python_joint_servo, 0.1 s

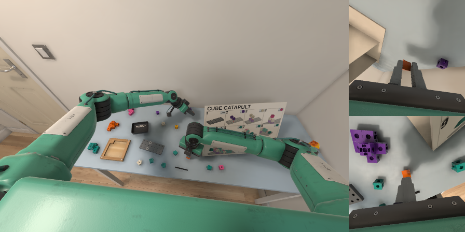R joints 53 27 -85 112 58 -90 106, 414 -40 825, -6 3 -100, -39 -92 -1, 0. L joints 72 17 -99 64 118 -35 -33, 699 -48 850, 11 -69 -71, 86 42 -28, 19. Torso joints 701. Base. Head 6 50. Camera 133 9 1487, 64 7 -77, 11 -99 0
right.servo_j([0.919, 0.466, -1.481, 1.955, 1.010, -1.564, 1.855])
right.gripper.move(0.000)
left.servo_j([1.249, 0.298, -1.733, 1.120, 2.062, -0.617, -0.568])
left.gripper.move(0.019)
torso.move(0.701)
base.move(0.000, 0.000, 0.000)
head.move(0.108, 0.873)

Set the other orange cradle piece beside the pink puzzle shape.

right.servo_j([0.918, 0.466, -1.482, 1.953, 1.008, -1.563, 1.854])
left.servo_j([1.298, 0.403, -1.803, 1.269, 2.103, -0.582, -0.255])
left.gripper.move(0.000)
torso.move(0.702)
